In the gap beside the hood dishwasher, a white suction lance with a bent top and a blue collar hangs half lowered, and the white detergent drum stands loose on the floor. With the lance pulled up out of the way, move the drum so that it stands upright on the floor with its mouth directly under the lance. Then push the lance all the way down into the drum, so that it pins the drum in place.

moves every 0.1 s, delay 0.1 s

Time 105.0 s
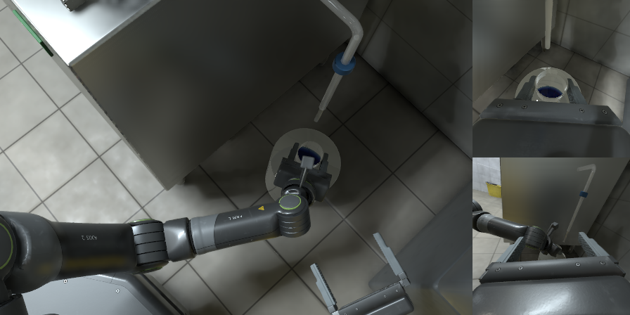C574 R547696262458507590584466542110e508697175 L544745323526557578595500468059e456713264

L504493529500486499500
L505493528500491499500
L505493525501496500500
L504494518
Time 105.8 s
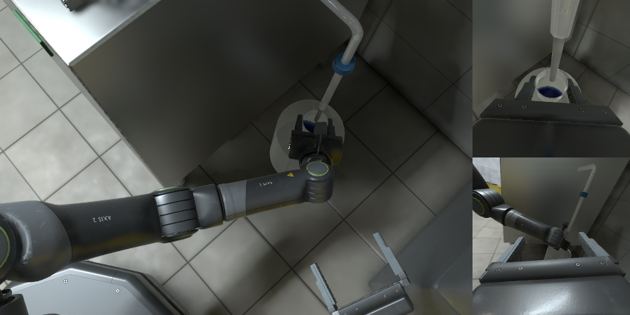C574 R547696262458507590584466542110e508697175 L546746341511557581599500486059e470701277

L500502499500500500517
hold
L499503499
hold
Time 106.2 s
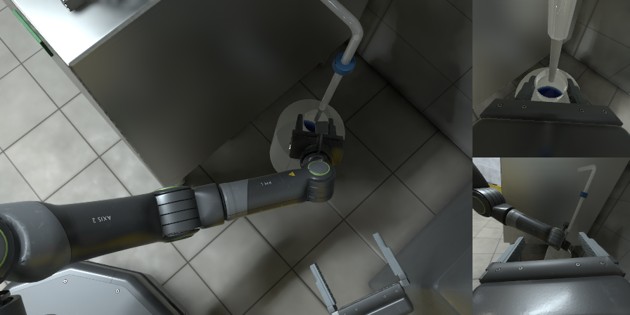C574 R547696262458507590584466542110e508697175 L547746341511557581599500486075e471700278

R499499500
hold
L498500499
hold
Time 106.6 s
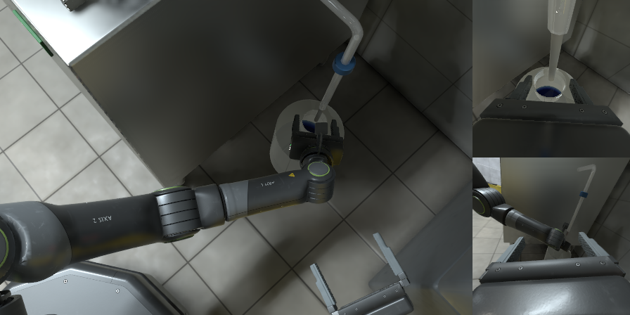C574 R547696262458507590584466542110e508697175 L547746341511557581599500486076e471700278

hold
R500499499
hold
L498498499
hold
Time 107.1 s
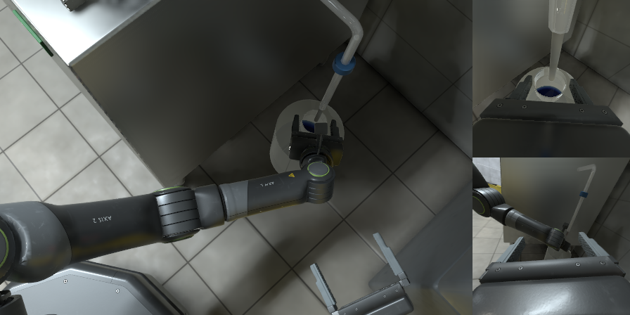C574 R547696262458507590584466542110e508697175 L547747341511557581599500486076e471700278

hold
hold
L499490499500500500504
L499479498
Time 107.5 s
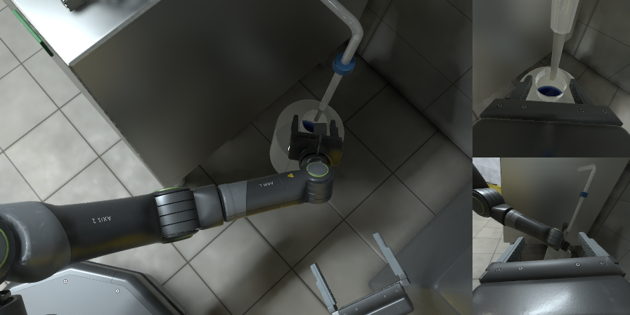C574 R547696262458507590584466542110e508697175 L546746340511558581599501486076e471701277

L499468497
L500459497500500500494
L499452498500500500494
L499448498
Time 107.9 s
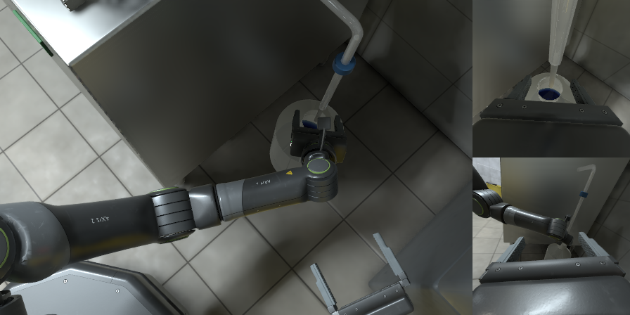C574 R547696262458507590584466542110e508697175 L546734339511558581599500486080e469702278

L499448499
L500448499
L500447500501500500494
L500447501
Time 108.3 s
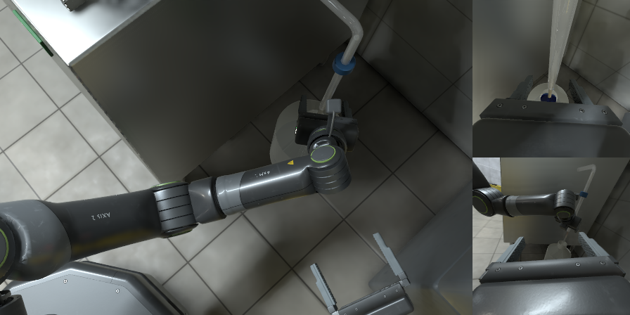C574 R547696262458507590584466542110e508697175 L546711339511558581599500486074e471699280

L500447502
L500448502500499500494
L500452503
L500456503500500500493
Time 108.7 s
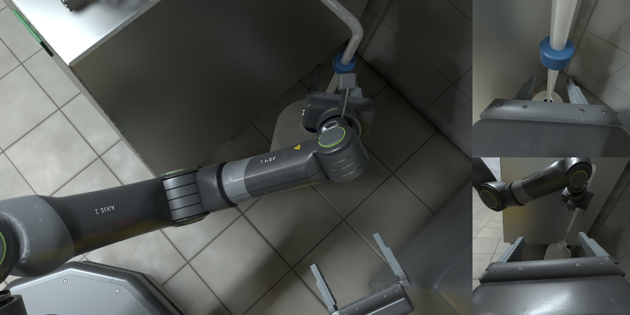C574 R547696262458507590584466542110e508697175 L546688340511558581599501486063e477692285

L500466502
L500476502
L500488501
hold
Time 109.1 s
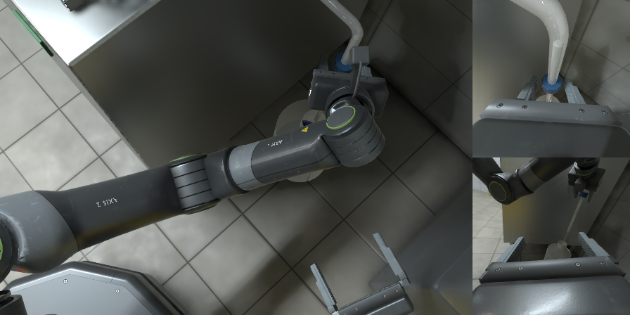C574 R547696262458507590584466542110e508697175 L546672341511558581599500486056e482684289

L499499500
L499499500501500499494
hold
L500499499500500500500
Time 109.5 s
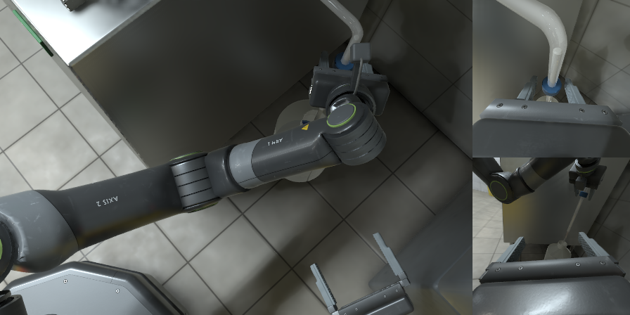C574 R547696262458507590584466542110e508697175 L546672341512557581599500486056e482684289

L500498499500500500494
hold
L499499499500500500494
hold
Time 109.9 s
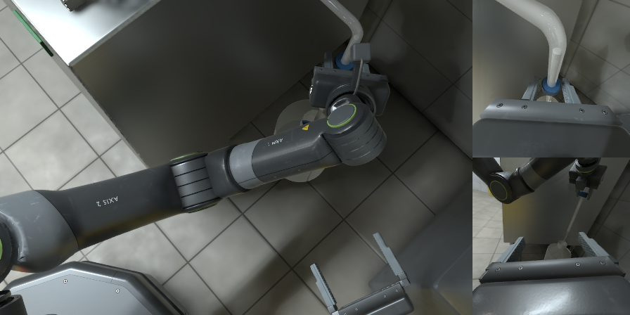C574 R547696262458507590584466542110e508697175 L546672341512557581599500486038e482684289

L499499499500500500494
hold
L499499500500499500494
hold
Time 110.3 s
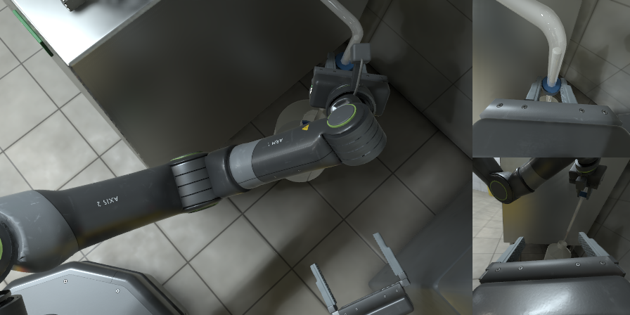C574 R547696262458507590584466542110e508697175 L546672341512557581599500486035e482684289

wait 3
L499509500
L499520500
L499534500
L499543500
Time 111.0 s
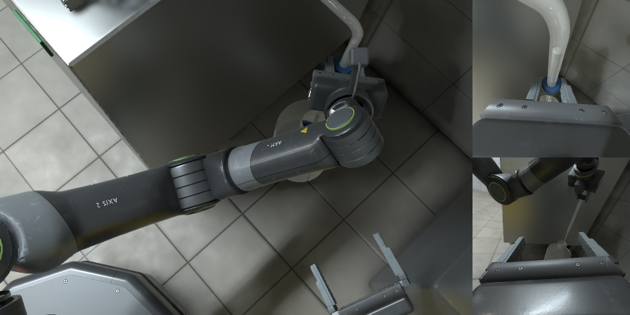C574 R547696262458507590584466542110e508697175 L546676341512557581599500486035e481686288

L499549500
L499551500
L499552500
L499552500
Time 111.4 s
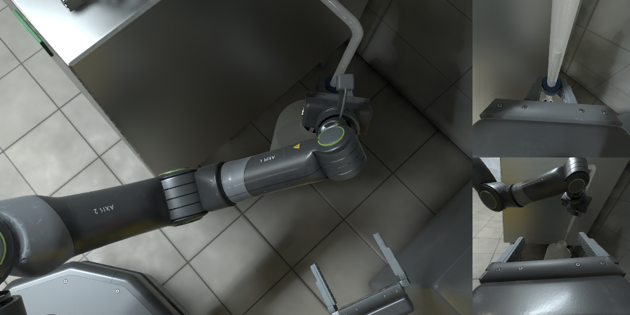C574 R547696262458507590584466542110e508697175 L546697341512557581599500486035e474695284

L499552500
L499552500
L499549500
L499544500
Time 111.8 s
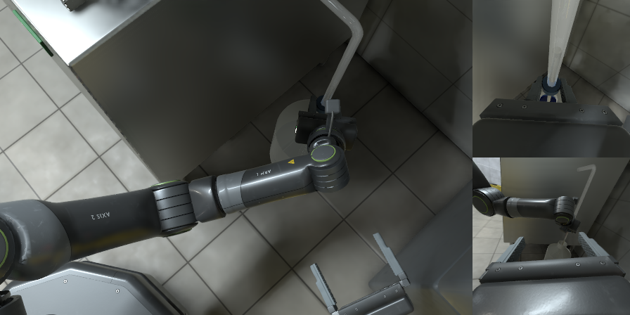C574 R547696262458507590584466542110e508697175 L546720341511557582599500486035e470700280

L499533500
L499522500
L499513500
L499508500
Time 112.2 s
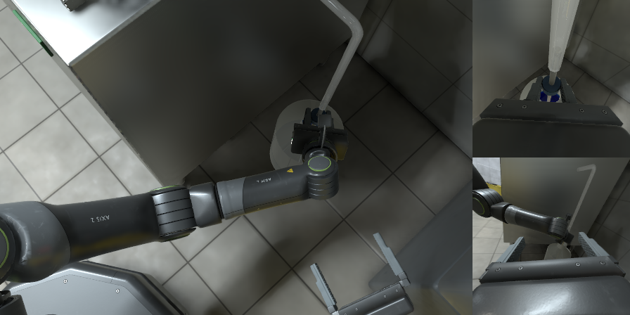C574 R547696262458507590584466542110e508697175 L546735341511556582599500486034e469701278

hold
L499504500
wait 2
L499502500499500500516
L499500500499500500522
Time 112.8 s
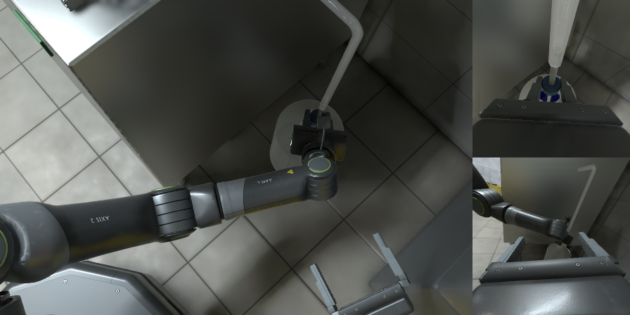C574 R547696262458507590584465542110e508697175 L546737341511556582599500486034e470701278

hold
R499498500
hold
hold
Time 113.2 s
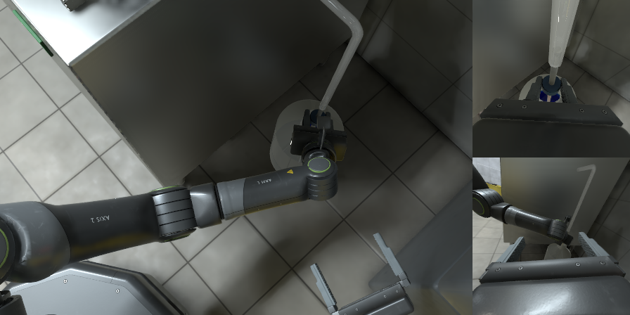C574 R547696262458507590584466542110e508697175 L546737341511557582599500486043e469701278

hold
L500497498500500500524
L499493493
L498489486
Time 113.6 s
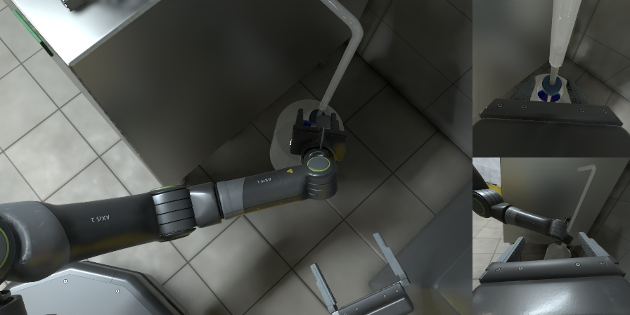C574 R547696262458507590584466542110e508697175 L546737341511557581599500486071e469701278

L496483477
L495478470
L495475468
L495477468
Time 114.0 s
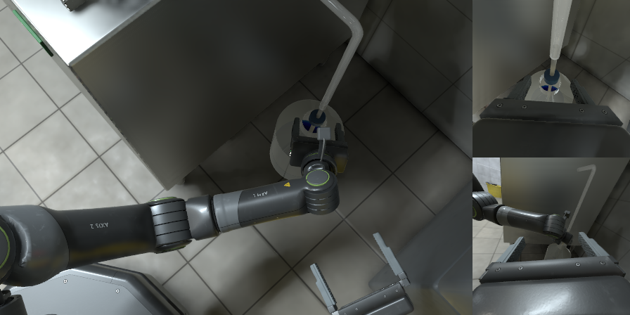C574 R547696262458507590584466542110e508697175 L545730331511557581599500486080e467705272

L496480473
L497485480
L498492489
L499497497500500500500
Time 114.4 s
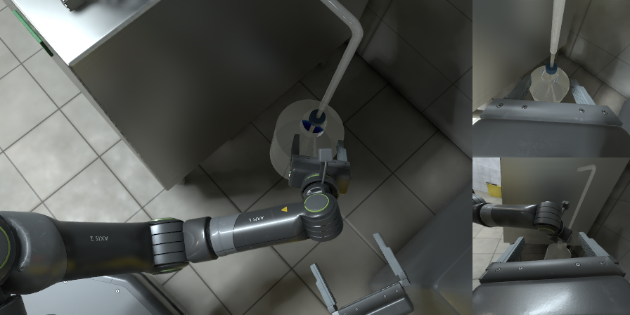C574 R547696262458507590584466542110e508697175 L543722319511557581599500486080e467706263

hold
hold
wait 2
L501500500
hold
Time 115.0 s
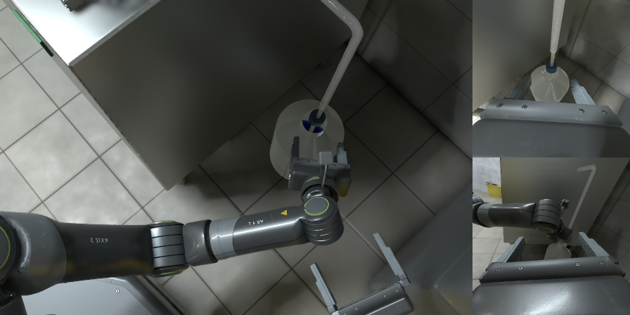C574 R547696262458507590584466542110e508697175 L543721319511557581599500486080e467706262

hold
hold
hold
hold
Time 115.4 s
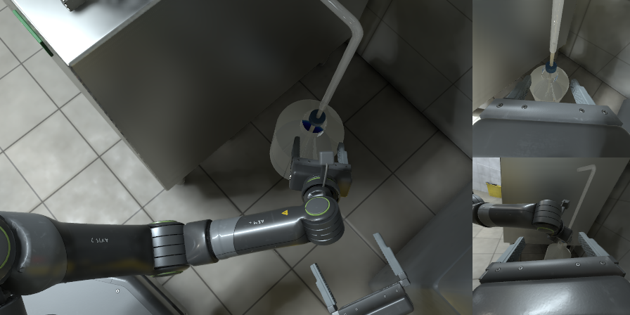C574 R547696262458507590584466542110e508697175 L544721319511557581599500486080e467706263

hold
hold
hold
hold
